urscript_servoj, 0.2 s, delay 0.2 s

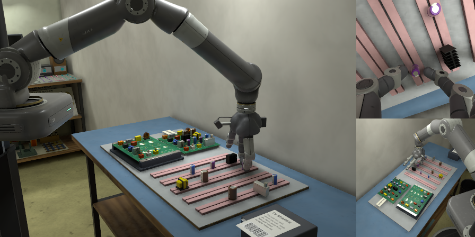R joints -9 60 0 71 -13 57 -103, 726 122 844, 0 3 -100, -10 99 3, 28, tips 0 -27 176, 30 124 157, 0 25 178, -30 125 156. Torso joints 800. Base. Camera 580 -985 1301, -6 96 -27, 100 5 -3
servoj([-0.1642, 1.0396, 0.0046, 1.2463, -0.2270, 0.9988, -1.7961])
rq_move(207)
set_thumb([0.000, -0.027, 0.176])
set_index([0.030, 0.124, 0.157])
set_middle([0.000, 0.025, 0.178])
set_ring([-0.030, 0.125, 0.156])
set_torso([0.800])
set_base([0.000, 0.000, 0.0000])

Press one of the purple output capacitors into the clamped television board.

servoj([-0.1640, 1.0400, 0.0049, 1.2465, -0.2264, 0.9973, -1.7956])
rq_move(227)
set_thumb([0.000, -0.022, 0.176])
set_middle([0.000, 0.019, 0.178])
set_base([0.000, 0.000, -0.0003])
